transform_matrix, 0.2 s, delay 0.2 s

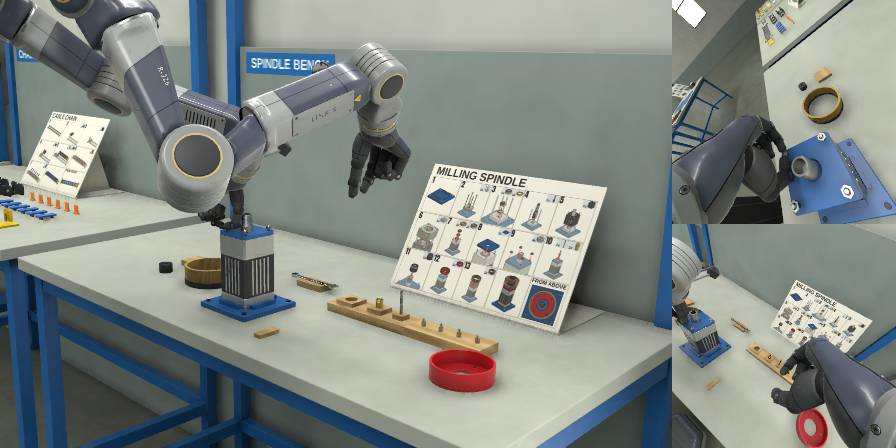R 464 -350 1153, -8 33 -94, 96 26 1, 12, tips 15 28 125, 15 66 125, 6 44 74, -10 40 66, -21 39 60. L 475 32 1010, 0 0 -100, 14 -99 0, 0, tips 18 -36 106, 19 -57 108, 7 -43 69, -9 -40 62, -21 -40 55. Base. Camera -478 -1222 1382, 70 68 -22, 70 -71 1
right matrix: -0.249 0.965 -0.084 0.464 0.907 0.263 0.330 -0.350 0.341 0.006 -0.940 1.153; gripper: 0.012; thumb: 0.015 0.028 0.125; index: 0.015 0.066 0.125; middle: 0.006 0.044 0.074; ring: -0.010 0.040 0.066; little: -0.021 0.039 0.060
left matrix: 0.990 0.143 0.000 0.475 0.143 -0.990 0.002 0.032 0.000 -0.001 -1.000 1.010; gripper: 0.000; thumb: 0.018 -0.036 0.106; index: 0.019 -0.057 0.108; middle: 0.007 -0.043 0.069; ring: -0.009 -0.040 0.062; little: -0.021 -0.040 0.055
base: 0.000 0.000 0.000

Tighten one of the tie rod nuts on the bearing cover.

right matrix: -0.249 0.965 -0.084 0.465 0.907 0.263 0.329 -0.350 0.340 0.006 -0.940 1.152; gripper: 0.011; middle: 0.006 0.044 0.075; little: -0.021 0.039 0.059
left matrix: 0.834 -0.552 0.000 0.476 -0.552 -0.834 0.002 0.034 -0.001 -0.002 -1.000 1.010; thumb: 0.019 -0.043 0.102; index: 0.021 -0.049 0.103; middle: 0.007 -0.043 0.065; ring: -0.009 -0.041 0.057; little: -0.021 -0.040 0.052
